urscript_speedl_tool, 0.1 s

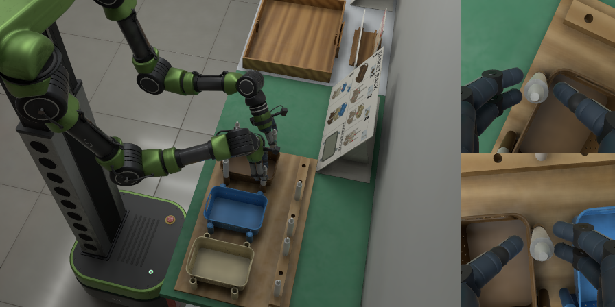R 92 1491 991, 29 95 -12, -24 -5 -97, 28, tips 0 -23 145, 12 22 147, -12 22 146. L 128 1492 1138, 33 94 10, 10 7 -99, 29, tips 0 24 145, 12 -23 147, -12 -23 146. Base. Camera 2483, -1 81 58, 100 1 0

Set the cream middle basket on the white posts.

speedl(in_tool([0.040, 0.005, -0.121, 0.00, 0.00, 0.00]), a=5) # right
rq_move(197) # right
set_thumb([0.000, 0.000, 0.000]) # right
set_index([0.000, 0.000, 0.000]) # right
set_middle([0.000, 0.000, 0.000]) # right
speedl(in_tool([0.051, -0.011, -0.140, 0.00, 0.00, 0.00]), a=5) # left
rq_move(210) # left
set_thumb([0.000, -0.048, -0.008]) # left
set_index([0.000, 0.036, -0.009]) # left
set_middle([0.000, 0.037, -0.010]) # left
set_base([0.000, 0.000, 0.00])
